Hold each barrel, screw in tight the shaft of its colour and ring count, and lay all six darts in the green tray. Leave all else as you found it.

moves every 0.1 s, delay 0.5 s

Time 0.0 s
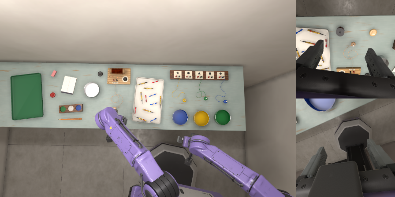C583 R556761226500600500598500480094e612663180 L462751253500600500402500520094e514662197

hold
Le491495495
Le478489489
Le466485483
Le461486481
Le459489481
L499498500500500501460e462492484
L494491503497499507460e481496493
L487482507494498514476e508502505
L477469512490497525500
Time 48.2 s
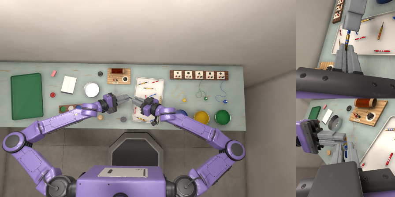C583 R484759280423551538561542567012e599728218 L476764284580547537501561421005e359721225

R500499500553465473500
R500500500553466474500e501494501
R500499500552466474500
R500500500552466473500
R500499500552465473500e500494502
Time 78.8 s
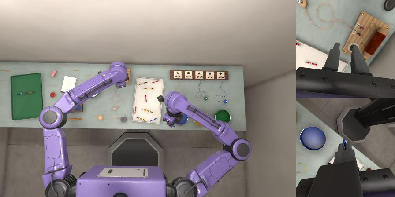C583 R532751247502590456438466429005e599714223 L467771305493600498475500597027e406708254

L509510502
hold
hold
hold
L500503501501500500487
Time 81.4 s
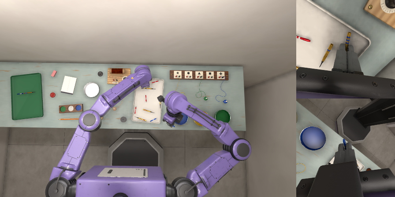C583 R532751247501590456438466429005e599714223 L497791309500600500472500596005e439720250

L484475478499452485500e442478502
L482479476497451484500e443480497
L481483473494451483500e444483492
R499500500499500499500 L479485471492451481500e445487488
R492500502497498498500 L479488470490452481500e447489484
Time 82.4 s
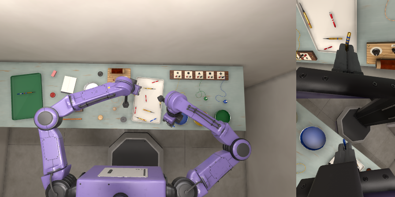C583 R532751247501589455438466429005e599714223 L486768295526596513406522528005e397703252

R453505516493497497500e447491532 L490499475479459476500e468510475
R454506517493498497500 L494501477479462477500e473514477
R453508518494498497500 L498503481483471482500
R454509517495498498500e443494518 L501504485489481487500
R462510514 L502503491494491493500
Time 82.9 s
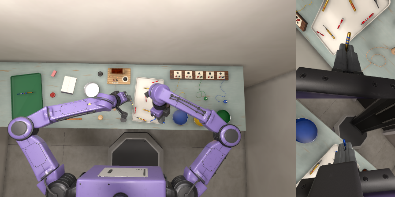C583 R518751252511582444440461430005e584708239 L477765281545587521427549452005e375702241

R473508511
R485505506
hold
R499501500 L501500500
hold
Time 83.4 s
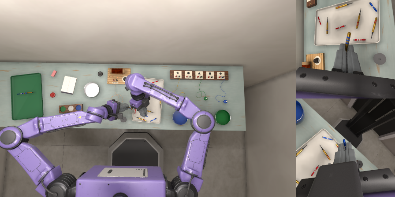C583 R496755260519574436440457433005e557704252 L475765271559576526481545413005e363707232

R500500500
R499501501
R496502502
R495503502500501500500
R496502502
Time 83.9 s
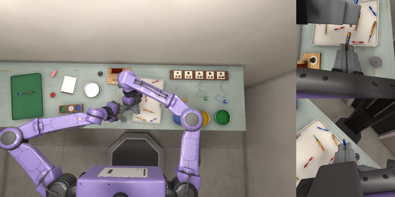C583 R488757263519574436440457432005e548705253 L475766270561575526485543411005e363708231

R497501501
R498501501
R498501501
R498502501
R498501501497502502500
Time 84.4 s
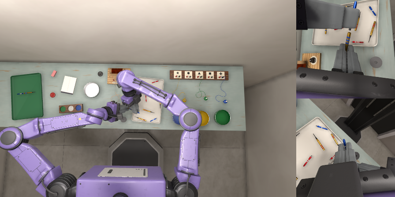C583 R487758263518574436440457433005e547705253 L475766270561575526485543411005e363708231

R499501500491506505500
R499500500486510507500 L501499499500500500500
R499500500483511508500
R499500500483511509500
R499500500483511509500
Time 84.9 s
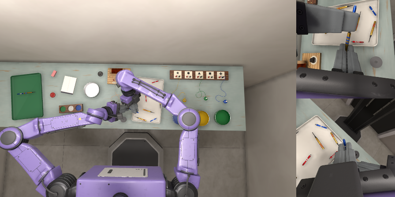C583 R486758264518574435440457433005e546706253 L475766270560575526485543411005e363708231

R499500500483512509500
R499500500483512509500
R500499500486510507500
R502498499
R502498498
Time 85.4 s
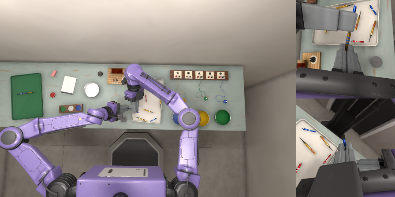C583 R486758264499557418437436456005e547710253 L475766270560576527485543411005e363708231

hold
hold
hold
hold
Re502511498
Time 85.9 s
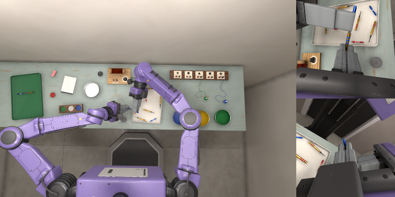C583 R486758263482538409440422480005e550716253 L475766270560575526485543411005e363708231

Re503520497
Re503524496
Re501523496
Re501519495
R501500500e499515496
Re499509498
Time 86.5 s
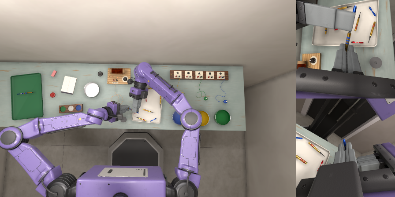C583 R486758263482538409440423480005e551717252 L475765270561575526485543411005e363708231

hold
hold
hold
R501500500500500500510
R500500500
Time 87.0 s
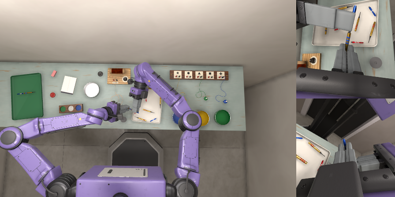C583 R486758263482538409440422480005e551726250 L475765270561575526485543411005e363707231

R499501500504506501500e513507495
R498501500510514503500e530515488
R498502501518524506500e549522478
R497502501524531508500
R497503501528536509500
R498502501530538510500e561526447
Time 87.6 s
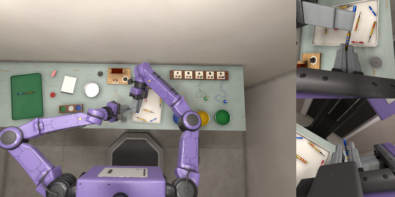C583 R486758263481538409440422480015e551728250 L475766270560575526485543411005e363708231

R498502500530538510500e563507444
R498501500530538510500e560491444
R499500501528536509500e551483448
R500499502526533509500e540482454
R499498502523529509500
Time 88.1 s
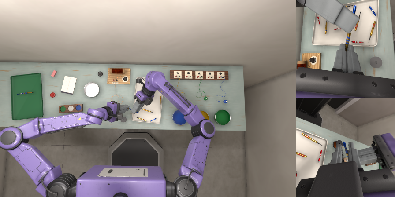C583 R485759263447557437440423481015e572738239 L475766270560575526485543411005e363707231

R498498502519524508500
R498497501521510502500
R499498500530492493500
R500500500539479484500
R500501500543473479500
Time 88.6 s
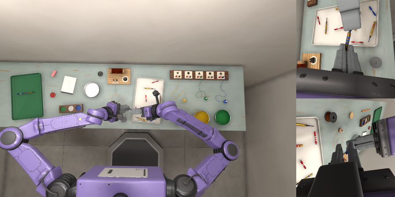C583 R484760264421561508439423480015e598736215 L475766270560575526485543411005e363708231

R500500500544472478500
R500500500544472478500e501493503
R500500500535477483500
R500500500519487490500
hold
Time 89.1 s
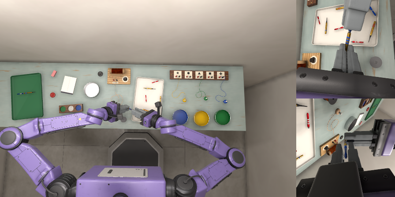C583 R484759265422550537438439452015e602734208 L475766270560575526485543411005e363708231

hold
R500500500500500500500
hold
R500500500497502502485
R500500500481513510500
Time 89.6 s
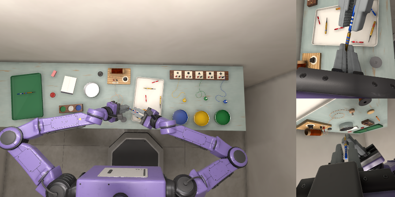C583 R484759265422550537456499410015e603731209 L475766270560575526485543411005e363707231

R500499500463525519500e498508497
R500499500451532524500
R500500500448534526500
R500500500448534526500e498510495
R500500500447535527500
R500500500447535526500
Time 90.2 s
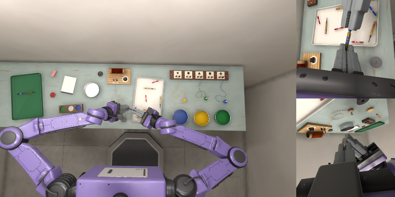C583 R484759265422550538449483416004e603731209 L475766270560575526485543411005e363707231

R500500500447535526500
R500500500448535526500
R501500500448535526500
R501500500448534526500e501499500
R501500500447534527500
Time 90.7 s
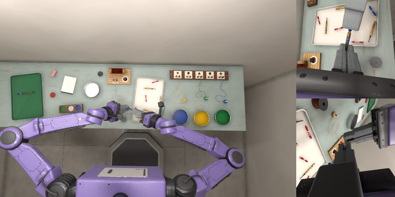C583 R484759265422550538445417497004e602735207 L475766270560575526485543411005e363707231

R500500500447535527500e501497501
R500500500447535526500
R500499500447534526500
R500500500447534526500e501499501
R501500500447535526500
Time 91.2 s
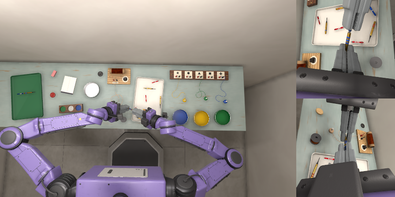C583 R484759265422551538502443582004e601738206 L475766270560575526485543411005e363707231

R501500500448535526500e502496501
R500500500448535526500
R500499500448535527500
R500500499447535527500e500500499
R501500499447534527500
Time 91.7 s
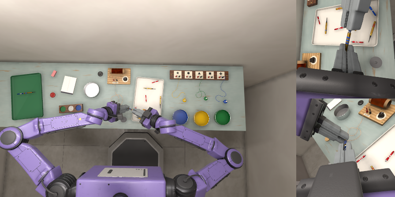C583 R484759265422551537558533574004e601737207 L475766270560575526485543411005e363707231

R501500500447534526500e502497500
R500500500447534526500
R500499500448535526500
R500499500451533525500
R500499500467522517500
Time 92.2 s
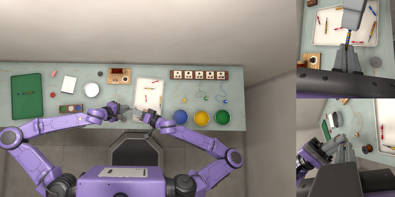C583 R484759265422551538548586482004e601738207 L475766270560575526485543411005e363708231

R501500500484510508500
hold
hold
hold
R500499499520488490510
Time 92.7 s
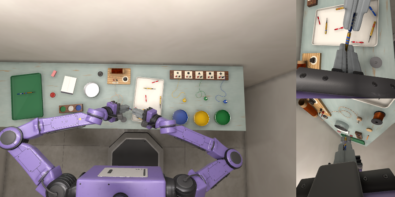C583 R484759265422550537486545411004e601738206 L475766270561575526485543411005e363708231

R500499499539475481508e502494502
R500499500551467475500
R500501500553465473500
R500500500553465473500e503491504
R500500500553465473500
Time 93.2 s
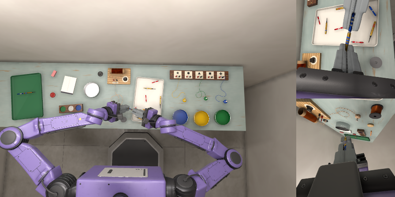C583 R484759265422550537482538409004e601739206 L475766270560575526485543411005e363708231

R500500500552466474500
R501500500552466474500e502492503
R500500500552465474500
R500500500553465473500
R500500500553465473500
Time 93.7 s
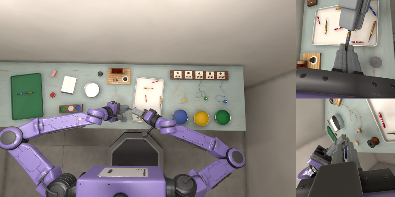C583 R484759265422551537543586474012e602735208 L475766270560575526485543411005e363707231

R500500499553466473500e501492503
R500500499552466474500
R500500500552466474500
R501499501552465474500e500492503
R500500500553465473500
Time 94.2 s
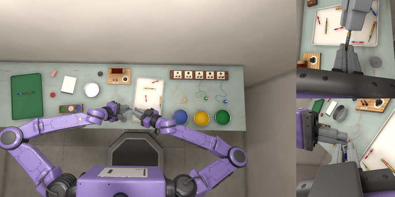C583 R484759265422551537560541569012e603731209 L475766270560575526485543411005e363708231

R500500500553465473500
R500500499553466474500
R500500500553466474500
R500500500553466474500e500492503
R500500500553466473500
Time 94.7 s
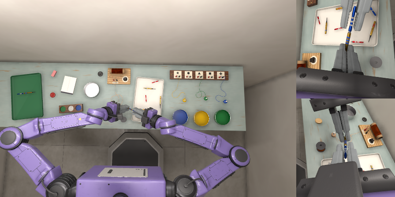C583 R484759265422551538509450586012e603727211 L475766270560575526485543411005e363708231

R500500500552466473500
R500499500552465473500e501491503
R500500500552465474500
R500500500552465474500
R500500500550468475500
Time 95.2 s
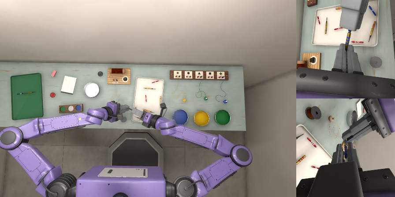C583 R484759265422550538448415506012e604722212 L475766270560575526485543411005e363708231

R500500500534478483500
hold
hold
hold
R500499500481512510487
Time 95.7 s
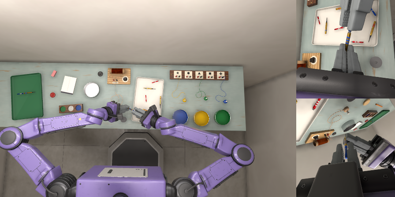C583 R484759265422550538446476419012e604718214 L475766270560575526485543411005e363708231

R500499500462525519500
R500500499449533525500
R500500500447535526500e501514495
R500500500447535526500
R500500500448535526500
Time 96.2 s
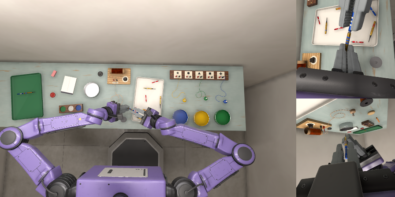C583 R484759265422550538456498410012e604716215 L475766270560575526485543411005e363708231

R500500500448534527500
R500500500448534527500
R500500500447534527500e499511496
R500500499447535526500
R500500499447535526500
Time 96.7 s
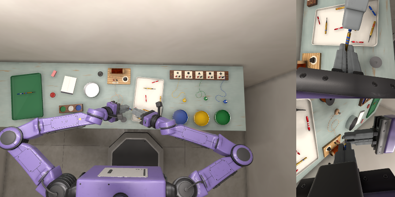C583 R484759265423551538439424476004e604720213 L475766270560575526485543411005e363707231

R500500500448534526500
R500500500447534527500
R500499500447534527500e498510496
R500499500447535526500
R500499500448535526500
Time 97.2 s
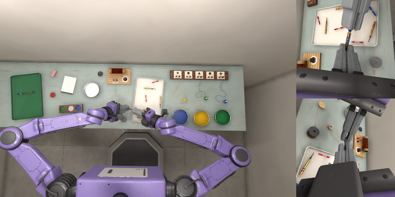C583 R484759265423551538489430570004e604725211 L475766270561575526485543411005e363708231

R500500500448535526500
R500500500448535527500e499510495
R500500500448534527500
R500499500448534527500
R500499500447535526500e498509496
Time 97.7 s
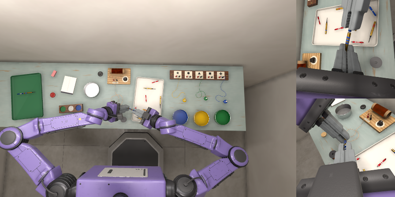C583 R484759265423551537551515585004e603729210 L475765270561575526485543411005e363707231

R500500500447535526500
R500500500448535526500
R501500500448535527500e498510494
R501499500448535526500
R501500500451533525500
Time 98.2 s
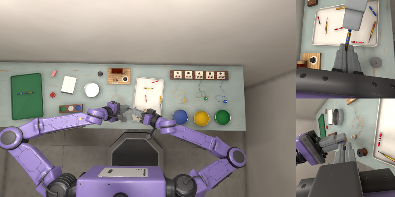C583 R484759265422551537556583504004e602733208 L475766270561575526485543411005e363708231

R501500501467522517500
R500500500485510508500
hold
hold
R501500500500500500500
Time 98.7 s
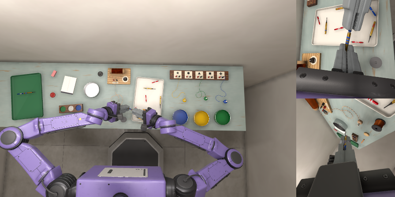C583 R484759265422551537498557418004e601738206 L475766270561575526485543411005e363708231

hold
hold
R501500500519488490510e500499501
R501500500539475480508
R500500500551467474500
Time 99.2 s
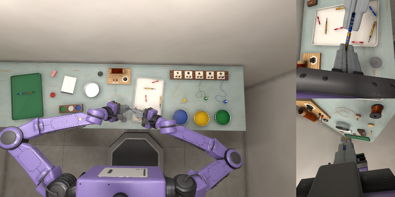C583 R484759265422550537481538409004e601739206 L475766270560575526485543411005e363708231

R500500500552466473500
R500500500552465474500e501492504
R500500499552465474500
R500500499553465474500
R500500500553465473500
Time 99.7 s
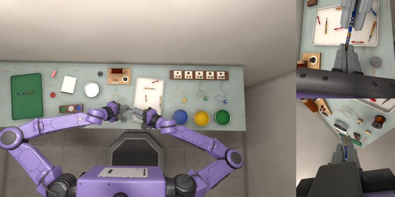C583 R484759265422550538506565424012e601738206 L475766270560575526485543411005e363708231

R500499500553466473500e501492504
R500500500552466473500
R500500499552465474500
R500500500552465474500
R500500500553465474500e501493502
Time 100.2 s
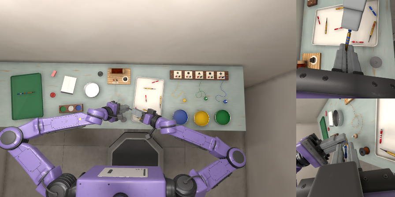C583 R484759265422550537559579515012e602733208 L475766270560575526485543411005e363708231

R500500500553466473500
R500500500553466473500
R500500500553466474500
R500500500552465474500e501492503
R500500500552465474500
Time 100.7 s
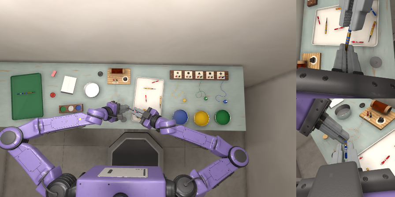C583 R484759265422551537546504589012e603729210 L475766270560575526485543411005e363708231

R500499500553466473500
R500499500553466474500
R500499500553466474500e501492502
R501500500552465473500
R501500500552466473500
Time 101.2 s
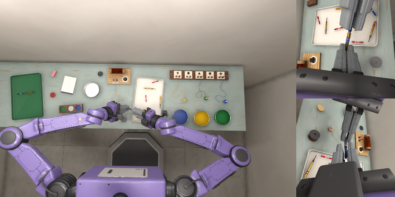C583 R484759265422550538481424562012e604725211 L475766270560575526485543411005e363707231

R500500500553466474500
R500500500553465474500e500491503
R500500500549467475500
R500500500533478483500
hold
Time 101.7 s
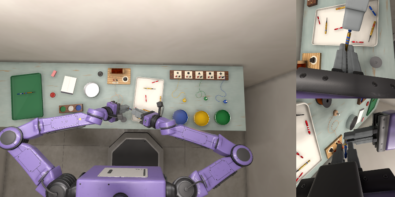C583 R484759265422551538438430465012e604721213 L475766270560575526485543411005e363707231

R500500499504497498500
R500500499
R500500500500500500500
R500500500489507506488
R500500500471519515500
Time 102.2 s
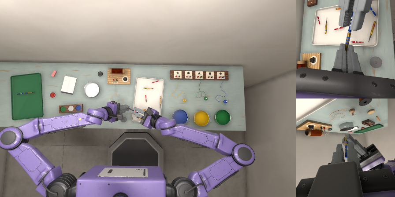C583 R484759265422550538456499410012e604716215 L475766270560575526485543411005e363708231

R500500500456529522500
R500500500449534525500
R500500500447535526500e500512496
R500500500447535526500
R500500500447535527500
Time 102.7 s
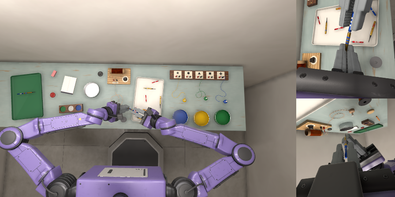C583 R484759265422550537452491413004e604716215 L475766270560575526485543411005e363708231

R500500500448534526500
R500500500448534526500e499511496
R500500500448534526500
R500500500447535526500
R500500500447535526500
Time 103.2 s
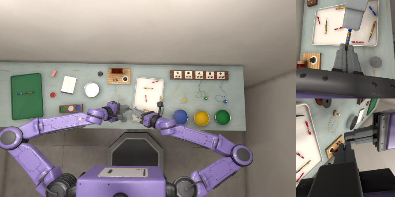C583 R484759265422551538441420486004e604721213 L475766270560575526485543411005e363707231

R500500500447535526500e499510497
R500500500448535527500
R500500500448535527500
R500499500448534526500
R500500500447534526500e498509497
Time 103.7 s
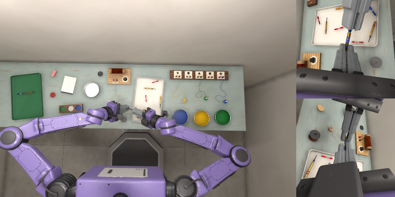C583 R484759265423551538495436577004e604725211 L475766270560575526485543411005e363707231

R500500500447534526500
R500500500447535527500
R500500500448535526500e498510496
R500500500448535526500
R500500500448535527500
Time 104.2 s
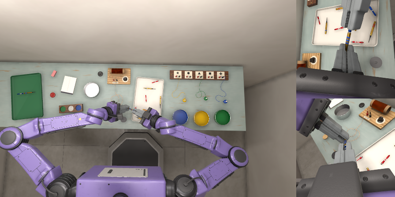C583 R484759265423551538555524580004e603729210 L475766270561575526485543411005e363708231

R500500500447535527500e498510495
R500500500447534527500
R500500500447534526500
R500499500448535526500e497510496
R500499500458528521500
